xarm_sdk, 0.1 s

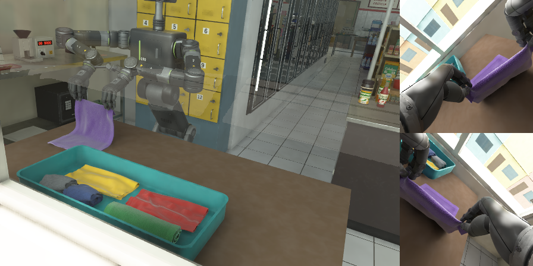R 485 -114 977, 18 0 -98, 98 11 18, 0, tips 14 38 124, 22 51 126, 4 50 126, -12 47 122, -28 49 109. L 488 71 977, 18 -1 -98, -98 13 -18, 0, tips 12 -46 122, 23 -54 125, 4 -58 126, -13 -49 122, -28 -51 109. Base. Camera 1576 1057 1463, -84 -39 -38, -46 89 9
right.set_servo_cartesian([485.3, -113.8, 977.4, 169.7, 1.2, 96.4])
right.set_gripper_position(0)
right.move_thumb(14.1, 37.5, 124.4)
right.move_index(22.2, 50.9, 125.9)
right.move_middle(3.7, 49.6, 125.6)
right.move_ring(-12.1, 46.8, 121.8)
right.move_little(-28.0, 49.3, 109.5)
left.set_servo_cartesian([488.1, 70.7, 976.8, -169.9, 1.0, -97.4])
left.set_gripper_position(0)
left.move_thumb(12.5, -46.0, 121.8)
left.move_index(23.4, -54.4, 125.4)
left.move_middle(3.7, -57.7, 126.4)
left.move_ring(-12.9, -48.8, 121.7)
left.move_little(-28.0, -50.9, 109.1)
base.move(0.0, 0.0, 0.0)

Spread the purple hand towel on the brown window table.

right.set_servo_cartesian([466.1, -114.3, 957.5, 170.7, 1.1, 96.3])
right.move_thumb(20.0, 74.4, 105.5)
right.move_index(18.8, 28.6, 115.0)
right.move_middle(4.8, 38.7, 119.5)
right.move_ring(-12.1, 46.7, 121.8)
right.move_little(-27.6, 49.8, 109.5)
left.set_servo_cartesian([467.9, 71.1, 956.5, -170.7, 1.0, -97.4])
left.move_thumb(19.5, -73.2, 106.4)
left.move_index(19.9, -36.3, 116.8)
left.move_middle(4.7, -44.4, 120.2)
left.move_ring(-12.8, -49.6, 121.7)
left.move_little(-27.9, -51.3, 109.1)
